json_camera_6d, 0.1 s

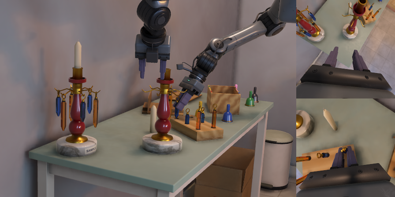R 121 30 1885, -55 83 -6, -43 -22 88, 15. L 13 -74 1368, -1 70 71, 100 6 -5, 46. Base. Camera 518, 4 -98 -22
{"right": {"position": [0.121, 0.030, 1.885], "rotation": [-0.717, -0.506, -0.480, -0.432, -0.219, 0.875], "gripper": 0.015}, "left": {"position": [0.013, -0.074, 1.368], "rotation": [0.074, -0.710, 0.701, 0.997, 0.059, -0.046], "gripper": 0.046}, "base": [0.000, 0.000, 0.000]}

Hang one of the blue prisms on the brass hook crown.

{"right": {"position": [0.112, 0.004, 1.876], "rotation": [-0.694, -0.492, -0.526, -0.494, -0.207, 0.845], "gripper": 0.011}, "left": {"position": [0.013, -0.074, 1.368], "rotation": [0.074, -0.709, 0.701, 0.997, 0.059, -0.046], "gripper": 0.046}, "base": [0.000, 0.000, 0.000]}
